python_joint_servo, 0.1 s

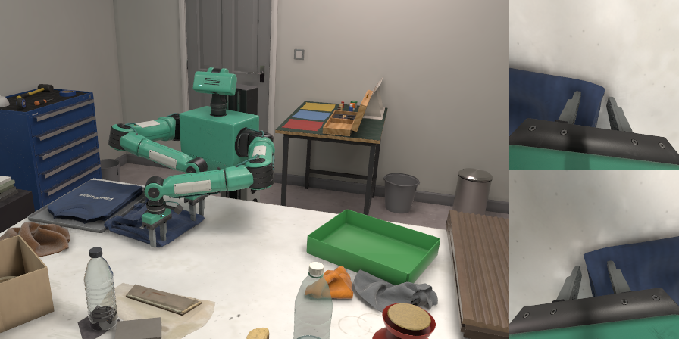R joints 98 -6 -100 97 -83 79 7, 410 169 822, -1 -1 -100, 100 8 -1, 45. L joints 95 36 -100 87 -86 83 -33, 656 193 823, 0 0 -100, 100 9 0, 45. Torso joints 490. Base. Camera 1735 1344 1687, -78 -52 -35, -56 83 2
right.servo_j([1.717, -0.104, -1.745, 1.697, -1.443, 1.375, 0.120])
right.gripper.move(0.045)
left.servo_j([1.654, 0.621, -1.738, 1.526, -1.503, 1.452, -0.585])
left.gripper.move(0.045)
torso.move(0.490)
base.move(0.000, 0.000, 0.000)

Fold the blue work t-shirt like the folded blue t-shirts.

right.servo_j([1.712, -0.105, -1.750, 1.694, -1.446, 1.372, 0.118])
left.servo_j([1.648, 0.620, -1.740, 1.523, -1.507, 1.447, -0.587])
